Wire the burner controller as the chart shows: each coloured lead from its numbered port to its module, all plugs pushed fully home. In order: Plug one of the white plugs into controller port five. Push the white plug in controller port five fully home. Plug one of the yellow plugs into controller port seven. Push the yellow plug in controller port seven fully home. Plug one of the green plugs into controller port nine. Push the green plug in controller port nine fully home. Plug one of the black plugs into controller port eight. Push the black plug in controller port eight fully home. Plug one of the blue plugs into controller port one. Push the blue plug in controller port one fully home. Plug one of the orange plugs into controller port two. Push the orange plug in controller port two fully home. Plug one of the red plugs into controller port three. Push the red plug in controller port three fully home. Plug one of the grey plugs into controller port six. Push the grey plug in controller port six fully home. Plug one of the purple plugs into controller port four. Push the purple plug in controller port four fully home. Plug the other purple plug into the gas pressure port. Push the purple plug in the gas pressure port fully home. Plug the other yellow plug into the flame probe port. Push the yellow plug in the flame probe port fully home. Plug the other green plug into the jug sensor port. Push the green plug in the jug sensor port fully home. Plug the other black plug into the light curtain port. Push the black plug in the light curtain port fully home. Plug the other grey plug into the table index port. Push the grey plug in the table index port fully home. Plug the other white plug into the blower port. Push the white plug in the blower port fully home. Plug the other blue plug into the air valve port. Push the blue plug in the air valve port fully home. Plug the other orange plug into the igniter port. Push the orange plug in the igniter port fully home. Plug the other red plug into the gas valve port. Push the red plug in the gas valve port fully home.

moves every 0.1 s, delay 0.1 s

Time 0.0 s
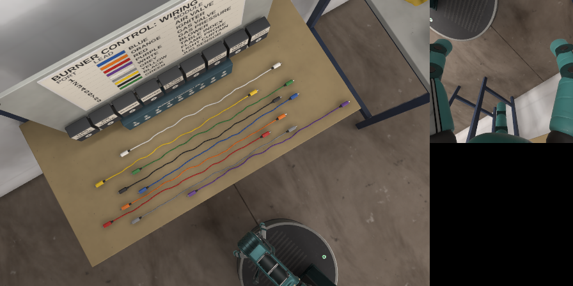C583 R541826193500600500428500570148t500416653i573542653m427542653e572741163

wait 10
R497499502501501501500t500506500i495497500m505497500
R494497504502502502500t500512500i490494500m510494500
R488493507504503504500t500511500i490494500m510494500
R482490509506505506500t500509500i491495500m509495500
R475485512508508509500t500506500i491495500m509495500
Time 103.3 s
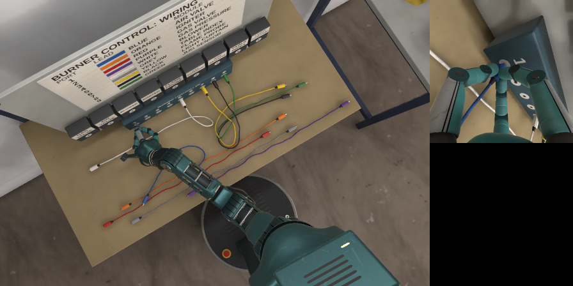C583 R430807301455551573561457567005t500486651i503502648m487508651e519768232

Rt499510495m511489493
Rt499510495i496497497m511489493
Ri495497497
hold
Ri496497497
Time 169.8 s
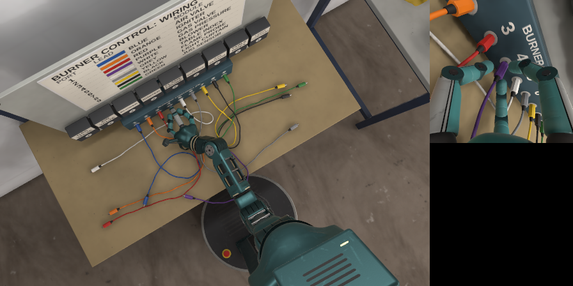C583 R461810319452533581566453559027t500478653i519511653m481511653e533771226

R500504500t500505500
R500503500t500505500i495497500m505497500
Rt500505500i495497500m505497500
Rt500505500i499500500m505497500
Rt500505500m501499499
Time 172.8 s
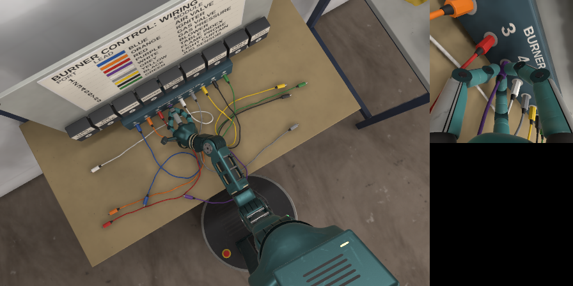C583 R461810320452536580565453560009t500488652i512507653m489506652e532771228

Rt500496499i500500498m499501498
R502502496t500491501i506503500m493504500
R503502495t500491501i506504500m492504500
R503501494t500492501i505503500m493504501
R502500497i502501500m495503501
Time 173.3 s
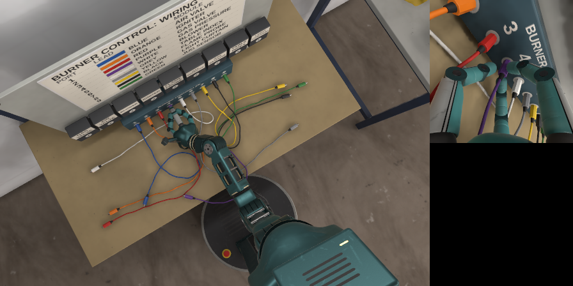C583 R461811319452536580565453560021t500481652i517510652m484509652e533771227

Rt500497500
Ri499500500
Rt500500501
R501498499m501500500
R504491493t500501500m502499500
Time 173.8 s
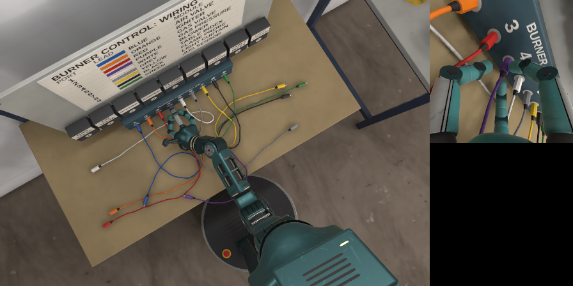C583 R462811318452536580565453560029t500476653i518511652m480512653e533771226

R508482485501498499500t500502500
R513478474504493496500
R518477465508488492500t500502500
R517479458511483488500
R512479456513479486500
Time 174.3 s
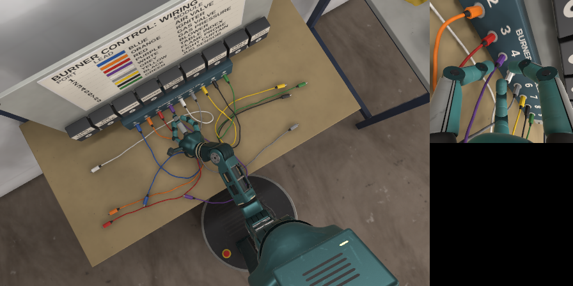C583 R467802308447535577557447563026t500479653i518510652m481511653e539771217

R506479460513476484500
R501478466514476483500
R497477471514477482500
R495475475515478481500
R495475478515480480500
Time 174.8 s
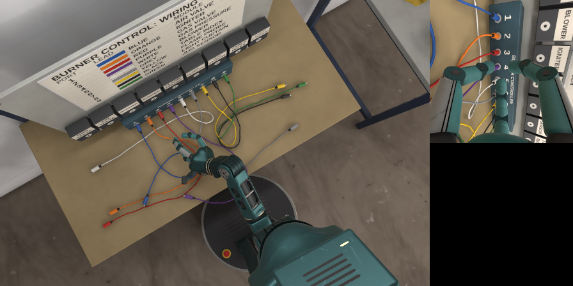C583 R470791288429536561513422561025t500479653i518510652m482511653e544770208

R496475479516481480500
R496478479517483480500
R497482478519484479500
R496490476520484480500
R496498474520484481500
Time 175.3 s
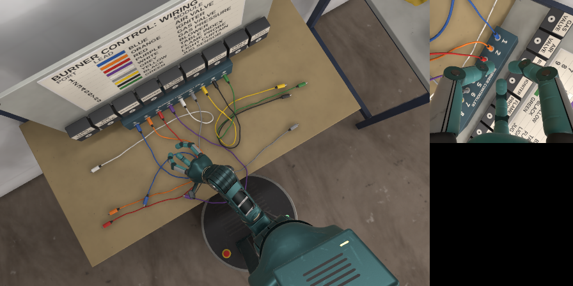C583 R468780277427546550466412532025t500479653i518510652m482511653e544771212

R496509472519483482500
R497518471519482482500
R499526469520482483500
R501531468521482484500
R506535468522483485500
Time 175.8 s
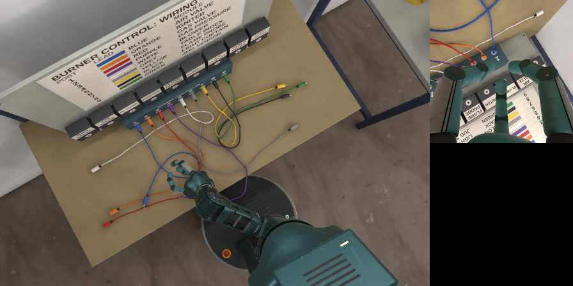C583 R467786262428553545436424487025t500479653i518510652m482511653e553770213

R510537468522482487500
R517534469520479489500
R522530471517477490500
R528522475510476490500
R529513479503477489500
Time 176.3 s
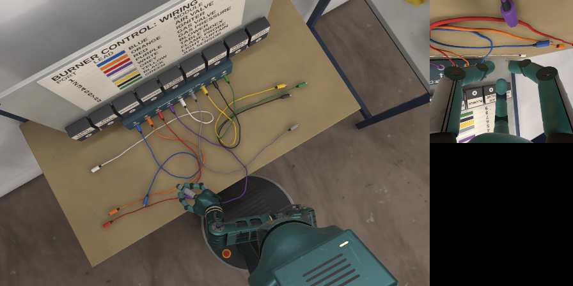C583 R473803246425553539435453440025t500479653i518510652m482511653e570765224

R525504484498482490500
R517500488497488492500
R509499494498494496500
R503500498499498498500
R500500500
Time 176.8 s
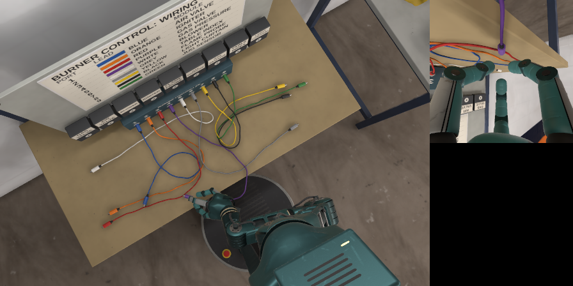C583 R484806238425564519448462423025t500479653i518510652m482511653e581758230

hold
R499501500t500503500i498499500m503498500
R494506502t500504498i496498498m505497498
R489511503500499500500t500510496i489494495m512493494
R487516504t500502499i499499499m502499499
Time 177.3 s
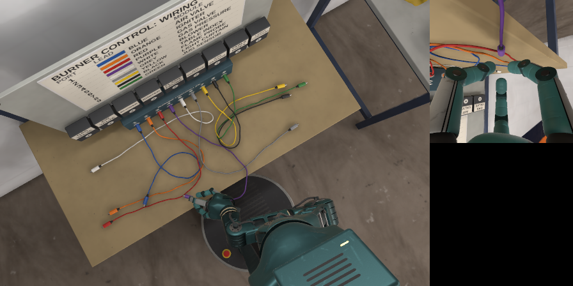C583 R483807238426564518448462423021t500482652i517510652m484509652e581759228

R489519503t500497502i502501502m497502502
R492519502t500495502
R495516502
R497510501
hold
